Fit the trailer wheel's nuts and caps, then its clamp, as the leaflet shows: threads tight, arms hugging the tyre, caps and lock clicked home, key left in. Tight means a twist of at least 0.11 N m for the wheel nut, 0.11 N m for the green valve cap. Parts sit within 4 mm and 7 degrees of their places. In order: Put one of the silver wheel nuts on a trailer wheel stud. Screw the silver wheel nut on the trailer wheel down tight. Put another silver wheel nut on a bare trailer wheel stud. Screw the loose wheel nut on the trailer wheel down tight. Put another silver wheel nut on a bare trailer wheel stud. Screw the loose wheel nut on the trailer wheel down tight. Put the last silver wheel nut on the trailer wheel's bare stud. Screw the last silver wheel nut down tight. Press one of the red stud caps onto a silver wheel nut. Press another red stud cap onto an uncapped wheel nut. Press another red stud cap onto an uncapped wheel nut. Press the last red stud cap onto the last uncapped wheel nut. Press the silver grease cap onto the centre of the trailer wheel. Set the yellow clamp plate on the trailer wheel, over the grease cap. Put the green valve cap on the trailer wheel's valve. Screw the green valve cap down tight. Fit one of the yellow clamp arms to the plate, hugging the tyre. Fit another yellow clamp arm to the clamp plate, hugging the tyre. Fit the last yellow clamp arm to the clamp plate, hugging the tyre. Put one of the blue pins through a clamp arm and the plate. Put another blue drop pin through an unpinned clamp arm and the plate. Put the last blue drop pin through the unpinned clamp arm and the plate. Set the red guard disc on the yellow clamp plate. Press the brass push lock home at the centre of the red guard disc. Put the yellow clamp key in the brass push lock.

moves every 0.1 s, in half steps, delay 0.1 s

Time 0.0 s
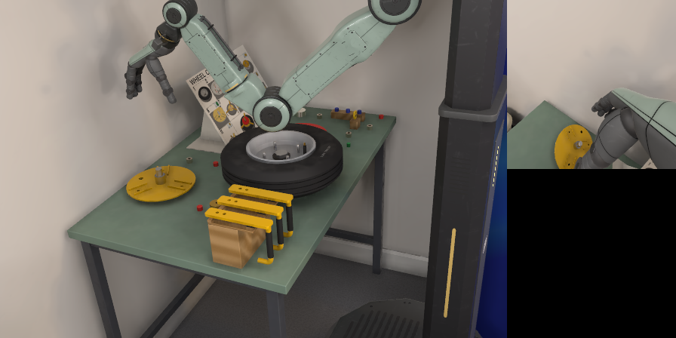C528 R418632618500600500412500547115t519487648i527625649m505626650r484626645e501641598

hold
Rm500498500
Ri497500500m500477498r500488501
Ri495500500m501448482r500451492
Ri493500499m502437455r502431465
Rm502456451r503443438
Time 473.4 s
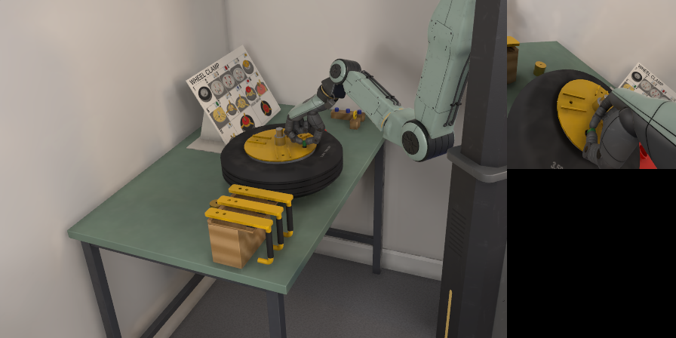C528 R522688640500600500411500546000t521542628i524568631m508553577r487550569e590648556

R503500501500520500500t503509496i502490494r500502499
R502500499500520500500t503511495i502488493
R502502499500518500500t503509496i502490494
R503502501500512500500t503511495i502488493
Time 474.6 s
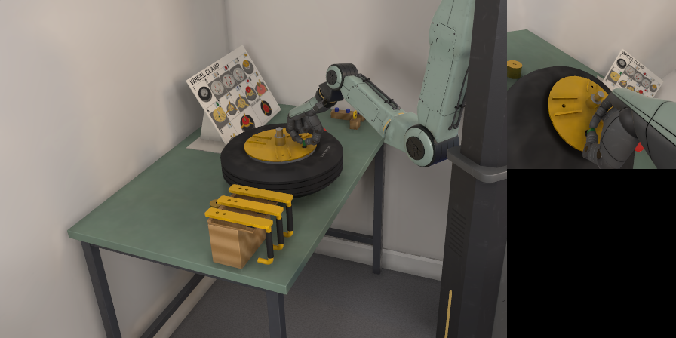C528 R522688640499600500428500569000t521542628i524568631m508554576r487552567e591649550

R503502501499520498500
R502502499499520498500
R503502501500520500500
R503502501500522500500
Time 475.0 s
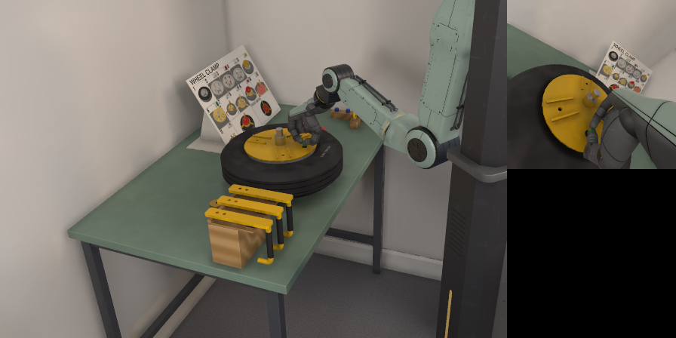C528 R522688640500600500438500578000t520543628i524568631m508554576r487552567e591650549

R503502501500522500500
R503502501500518500500
R503502501500512500500
hold
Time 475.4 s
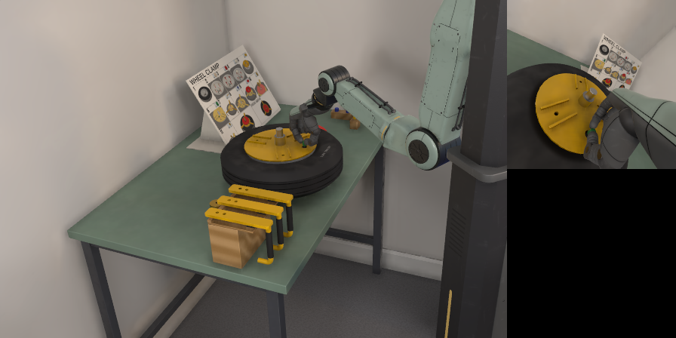C528 R522688640499600500449500586000t519542628i524568631m508554576r487552567e591650548

Rt508517491i504483489
hold
R503502501499502498500
R503502501499510498500
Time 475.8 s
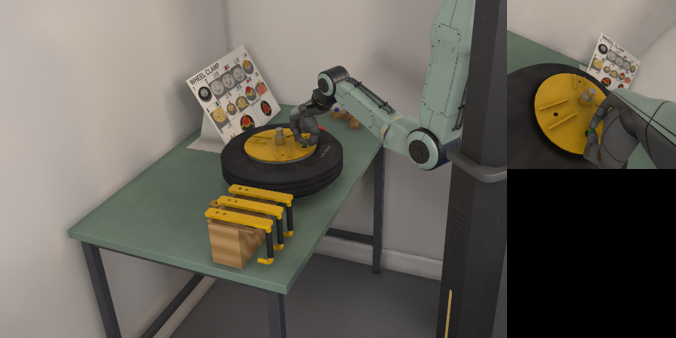C528 R522688640500600500450500587000t520542628i524568631m508554576r487552567e591650548

R503502501500516500500
R503502501500520500500
R502502499499522498500
R502502499499522498500
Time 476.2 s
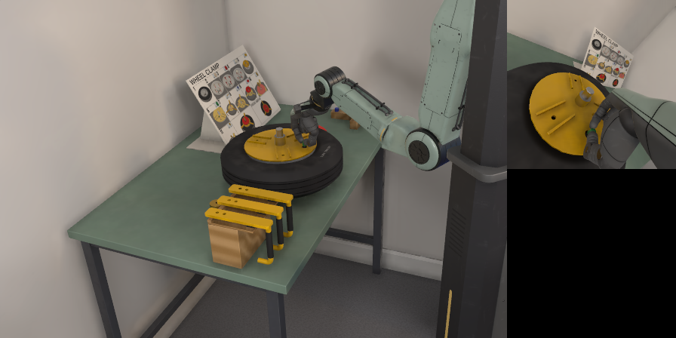C528 R522688640500600500463500593000t520542628i524568631m508554576r487552567e590650548

R502502499500520500500
R504502500500520500500
R504502500500522500500
R504502500499522498500
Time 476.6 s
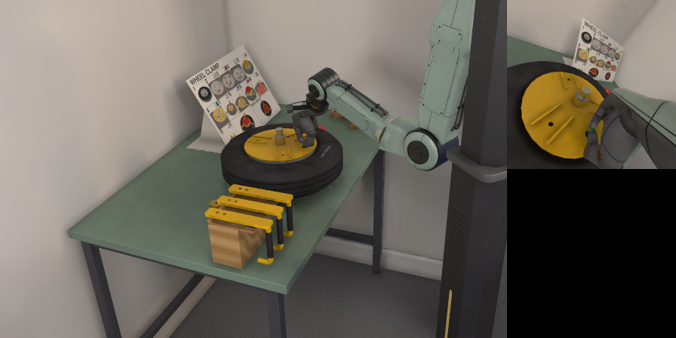C528 R522688640500600501477499597000t519542628i524568631m508554576r487552567e589650548

R504502500499520498500
R504502500500512500500
hold
hold
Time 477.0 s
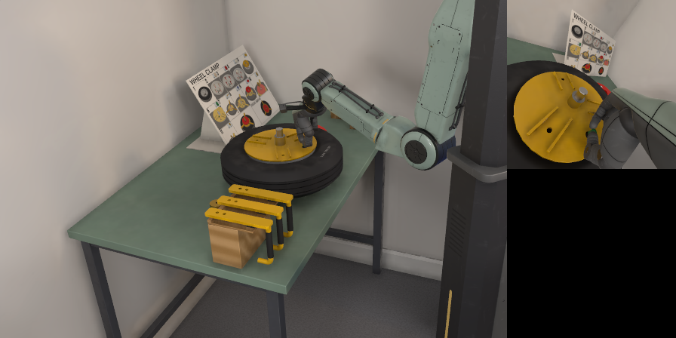C528 R522688640500600501486499599000t519542628i524568631m508554576r487552567e588649548

R506502499497510499500
R506502498497520499500
R507502497500524500500
R508502499500522500500t509518491
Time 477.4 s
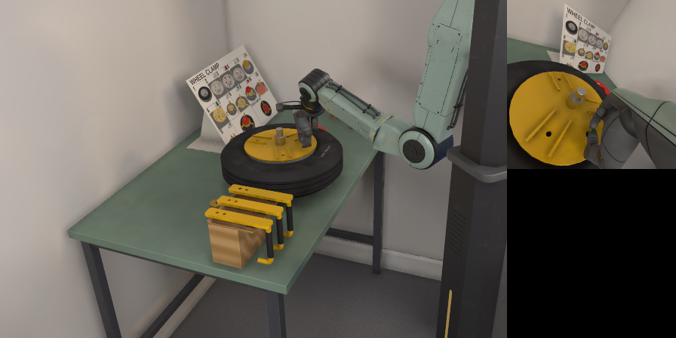C528 R522688640500600500495500600000t519542628i524568631m508554576r487552567e587649549

R510502498499522498500
R510502498499522498500
hold
hold
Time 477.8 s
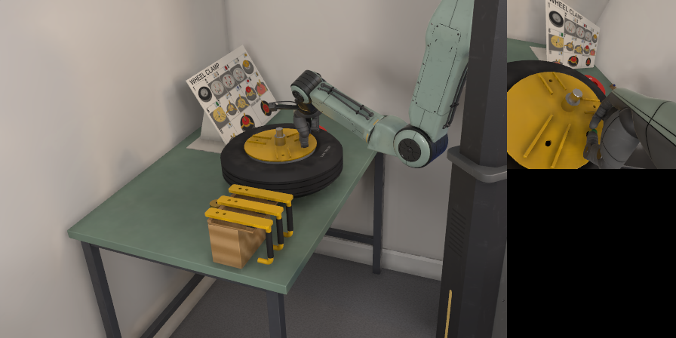C528 R522688640500600501509499600000t520542628i524568631m508554576r487552567e585649551

R511502495498502501500
hold
R510502498t505513493i503487492
R507500497499502498500t500504498i501495498
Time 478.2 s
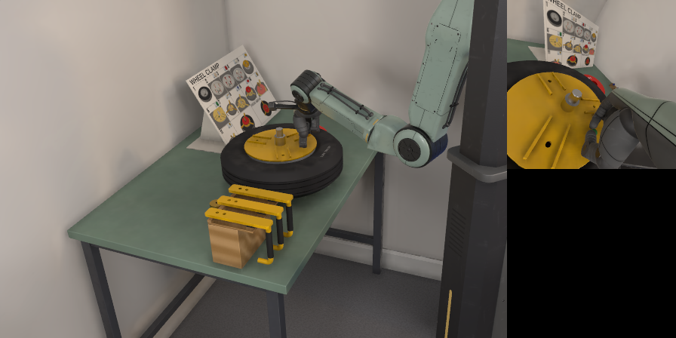C528 R522688640499600500510500600000t524543628i525568631m508554576r487552567e585649551

R504500498t497499500i499501500
R500500500
R500500500500498500500t498498500i499502500
R504500500500484500500t499498500
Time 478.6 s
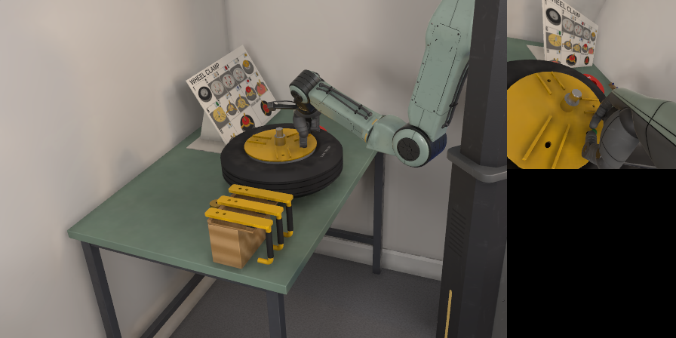C528 R522688640500600500510500599001t522541628i524569631m508554576r487552567e584649551

R509500501500470500500t499496500i499503500
R507500501501464502500t500492502i499508500m500499504r500498503
R503502501501464502500t500492501i499508500m500498508r500497507
R500500500500464500500t501497500m500498509r500497508
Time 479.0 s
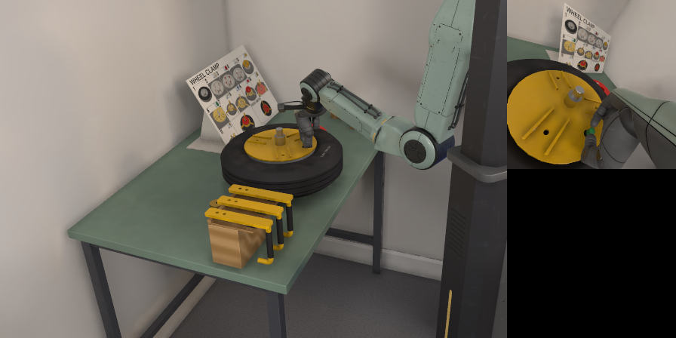C528 R523688640500600500485500599012t521534630i523576631m508553580r487550571e589649548

R500500500500464500500t501501499m500500507r500499507
R499500503501464502500m500500505r500500505
R499500503498464501500
R500498500498464501500m500500502r500500502
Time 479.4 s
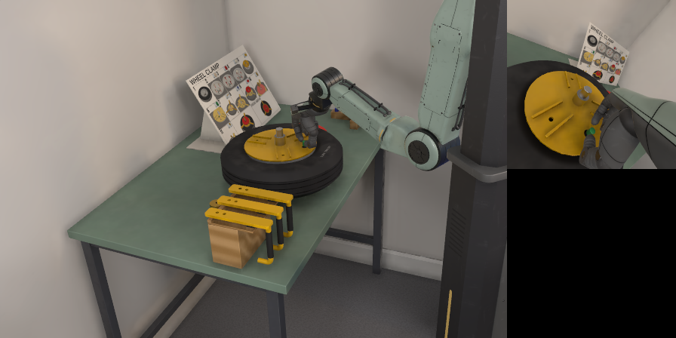C528 R523689640500600500462500592012t522534629i523578631m508552588r487549578e590650548

R500498500501464502500
R498500501501464502500
R498500501500464500500
R501500502500464500500
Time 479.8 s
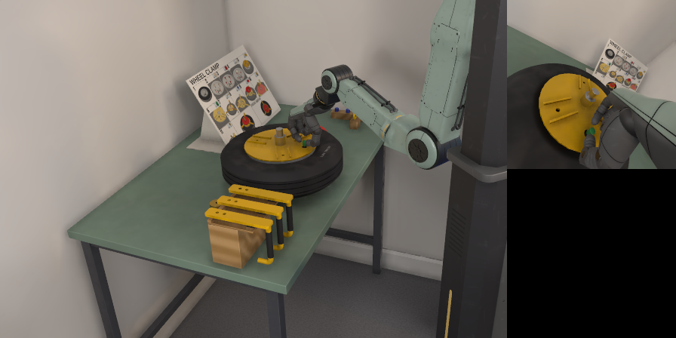C528 R523688640500600500438500578011t522535629i523578631m508552589r487549579e591650549

R501500502500464500500
R498500501498464501500
R498500501498464501500
R498500501500464500500
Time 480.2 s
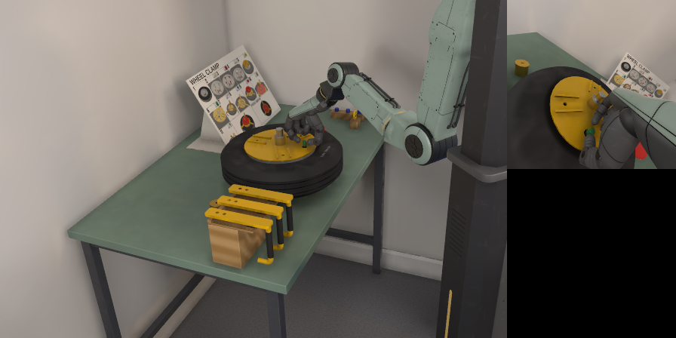C528 R522688641500600500418500558011t522535629i523578631m508552589r487549579e590649552

R500500500500464500500
R500500500500464500500
R498500501498468501500
R500500500498480501500
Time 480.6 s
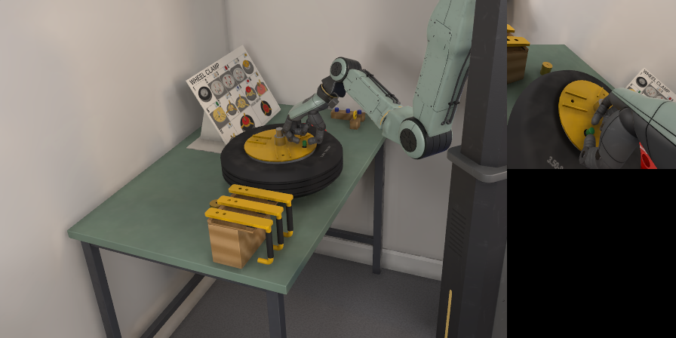C528 R522688641500600501406500533011t522535629i523578631m508552589r487549579e589648558

hold
hold
hold
hold
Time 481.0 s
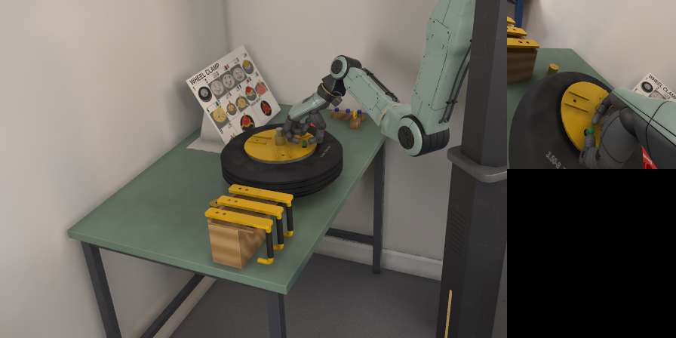C528 R522688641499600500404499527011t522535629i523578631m508552589r487549579e588647560

hold
R500502500
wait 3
R499500498t500503500i501496500
Rt500504500i501494500
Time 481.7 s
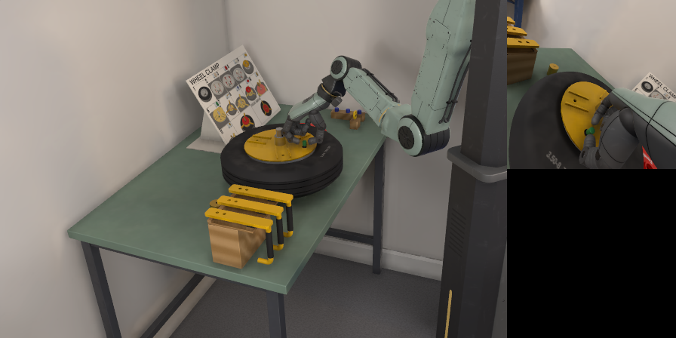C528 R522689641499600500404499528011t522535629i523578631m508552589r487549579e588647560

R501500497t500504500
Ri501494500
Rt500502500i501495500
Ri500495500
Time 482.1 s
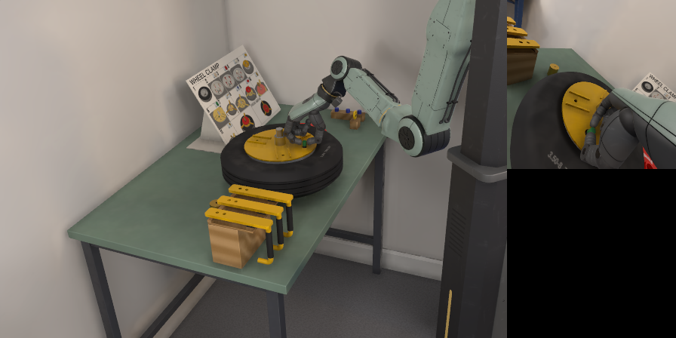C528 R522689640499600500404499528003t523539629i525570631m508552589r487549579e589648560

Rt500503500i500499499
Rt500499500i500498499
Rt500506497i501492496m500500499r500500498
Rt501513493i502486492m500500496r500500496
Rt502518490i504482489
Rt502516491m500500496r500500497
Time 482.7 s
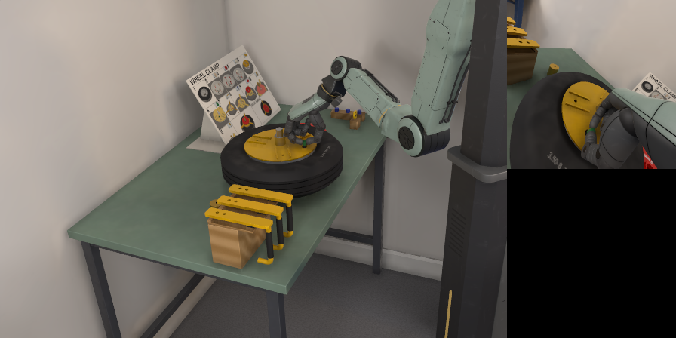C528 R522689640499600500404499528000t523541628i524568631m508552587r487549577e588647560

Rt502517492i504482489m500500496r500500497
Rt502515493i504483490m500500496r500500497
R500500500499502498500t502517492i504481489m500500496r500501497
R500500500499508498500t502517491m500500496r500501497
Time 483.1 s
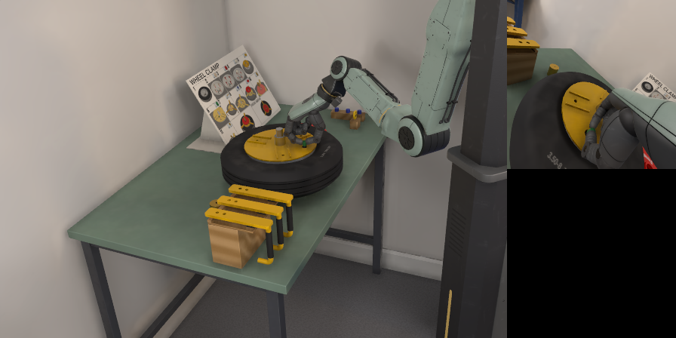C528 R522689640499600500404499528000t523542628i524568631m508552581r487549573e588647560

R502500499500516500500t502516492i504483490m500500496r500501497
R503502501500520500500t501513493i503486491r500501497
R503502501500520500500t502515493i503484490m500501498r500501497
R503502501500520500500t503517492i504482489r500501498
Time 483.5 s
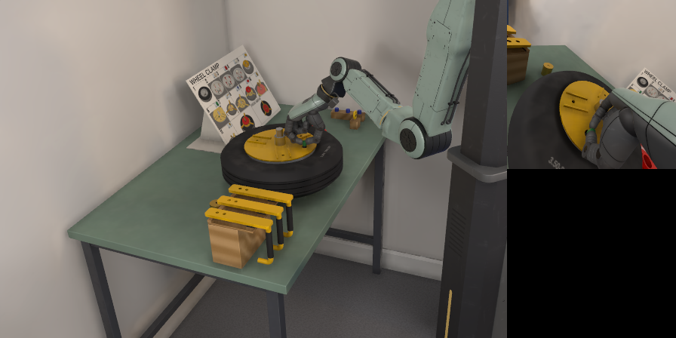C528 R522689640500600500407500537000t522542628i524567631m508552577r487550569e589648558

R502502499500520500500t503517491i503481488m500501499r500501499
R502502499500520500500
R503502501499522498500
R503502501499522498500
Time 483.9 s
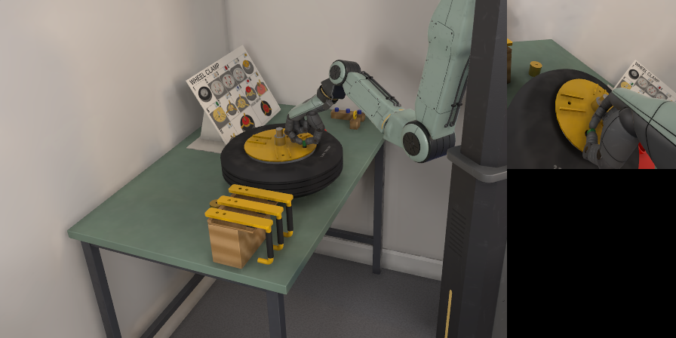C528 R522688640499600500415500552000t520542628i525568632m508554576r487551567e590649554

R503502501500520500500
hold
hold
hold
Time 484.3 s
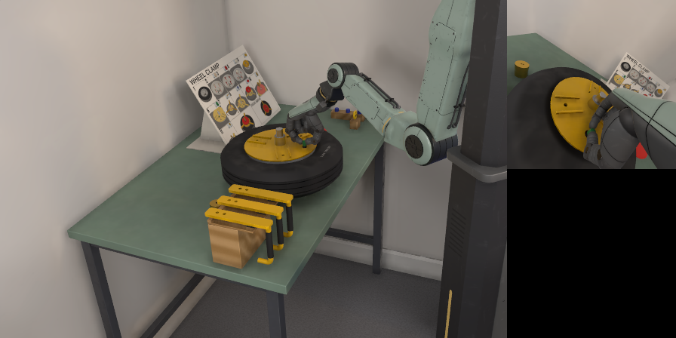C528 R522688640499600500421500561000t519542628i525568632m508554576r487552567e591649552

R503502501500510500500
R503502501500518500500
R503502501501520497500
R502502499499522498500
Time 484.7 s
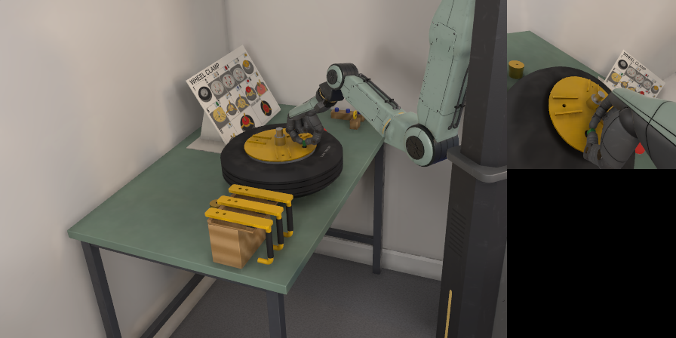C528 R522688640499600500426500568000t519542628i525567632m508554576r487552567e591649551

R502502499500522500500
R502502499500520500500
R502502499500520500500t507517491i504482488
R502502499500520500500
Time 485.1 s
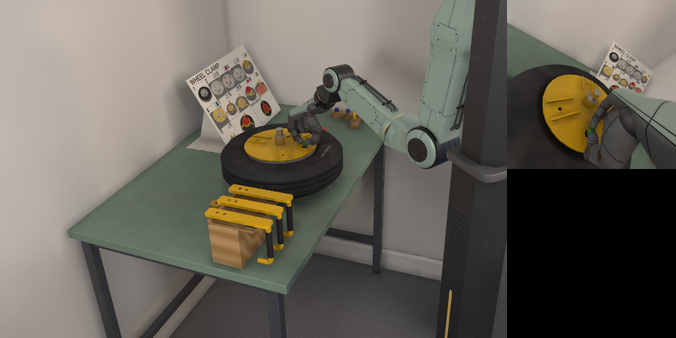C528 R522688640500600500436500577000t519542628i525567631m508554576r487552567e591650549

R502502499499520498500
R502502499499520498500
R502502499500512500500
R502502499500504500500
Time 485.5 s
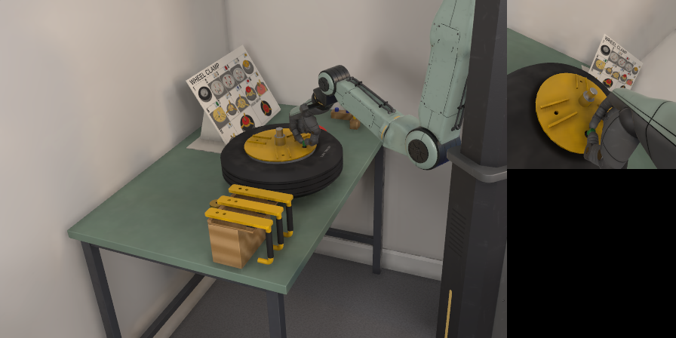C528 R522688640500600500448500586000t519542628i524567631m508554576r487552567e591650548

hold
hold
R502502499500510500500t508517491
R502502499500518500500
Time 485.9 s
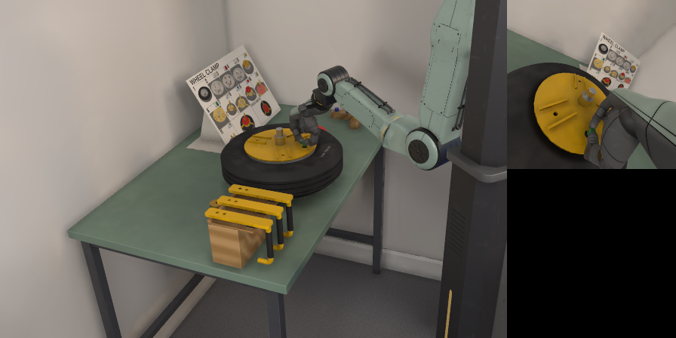C528 R522688640500600500452500588000t519542628i524567631m508554576r487552567e591650548

R504502498500520500500
R504502498499522498500
R504502498499522498500
R504502498500520500500
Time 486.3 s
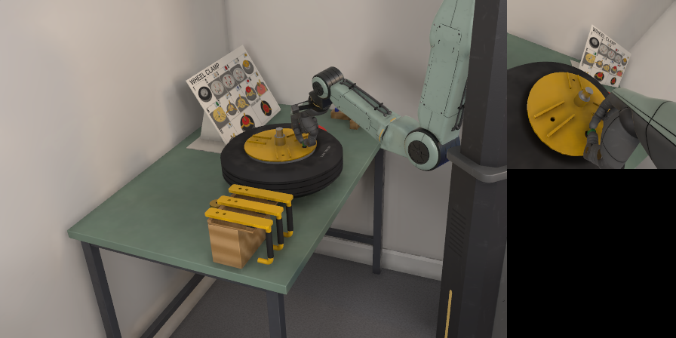C528 R522688640500600500464500593000t519542628i524568632m508554576r487552567e591650548

R504502498500520500500
R504502498497522499500t509517492
R504502498497522499500
R504502498500520500500
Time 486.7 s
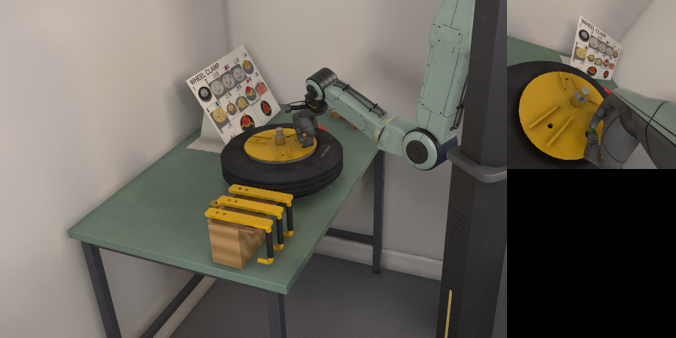C528 R522688640500600500480500598000t519542628i524568632m508554576r487552567e589649548

R506502498500514500500
hold
hold
R508504499499510498500
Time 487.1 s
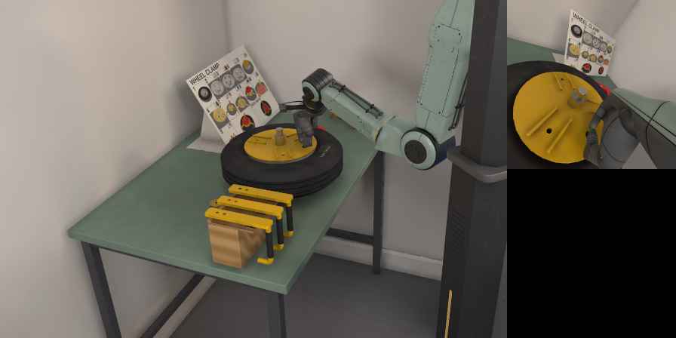C528 R522688640500600500486500599000t520542628i524568632m508554576r487552567e588649549

R510504498499518498500
R510504498500522500500
R512504497500524500500
R512504497499524498500
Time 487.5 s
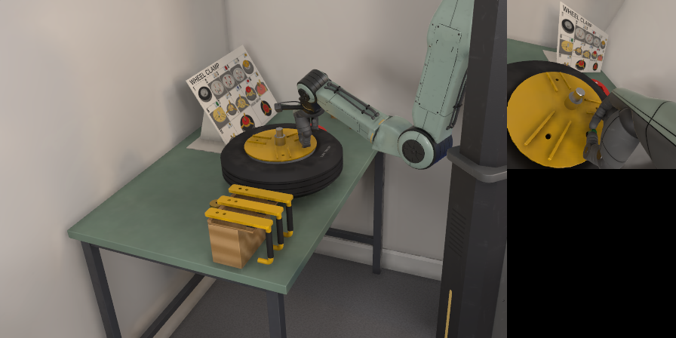C528 R522688640499600501500499600000t520542628i524567632m508554576r487552567e587649549

R514504496497522499500
R513504495497514499500
hold
hold
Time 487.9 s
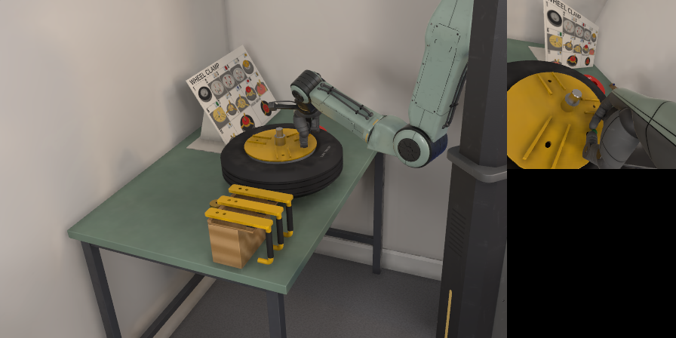C528 R522688640500600500510500599000t523542628i524567631m508554576r487552567e585649551

R513502495500508500500
R513502495500514500500t501517490
R515502494499516498500
R515502494499516498500
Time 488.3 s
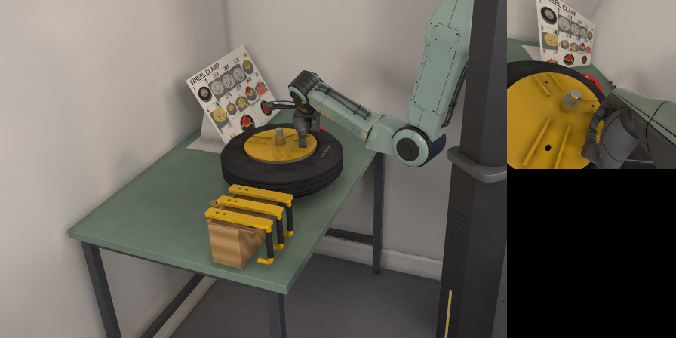C528 R522688640500600501517499598000t523542628i524567631m508554576r487552567e583648551

R515502494497518499500
R515502494498516501500
R515502494500510500500
R515502494499504498500
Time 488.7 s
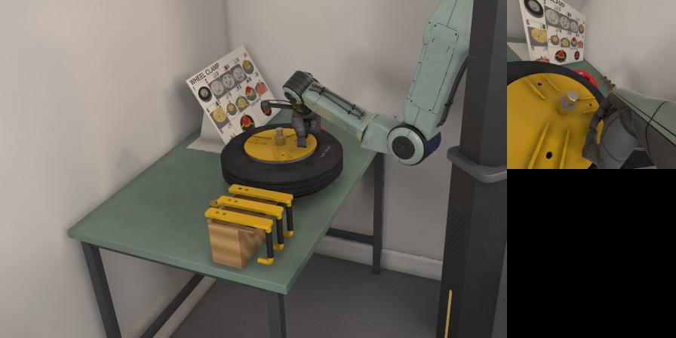C528 R522688640499600501527499596000t522542628i524567631m508554576r487552567e581648553

hold
hold
R511502495t501509496i502490495
R507500497t500501500i500499500
R504500498t500499500i500501500
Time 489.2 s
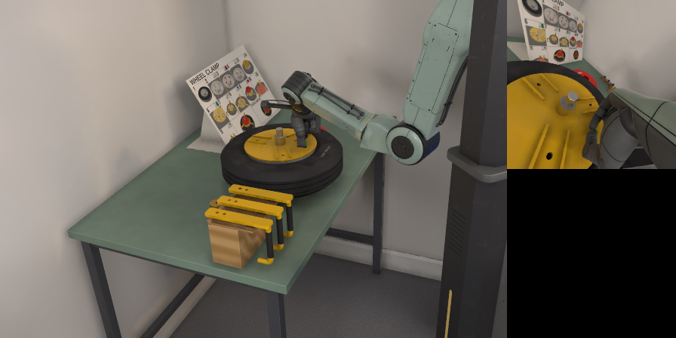C528 R522688640500600501528499596000t522542628i525567631m508554576r487552567e581648553

R502500499
R502496499t500498500i500502500
R500488500t500498500
R500478500t500495500i499505500m500500501r500500501
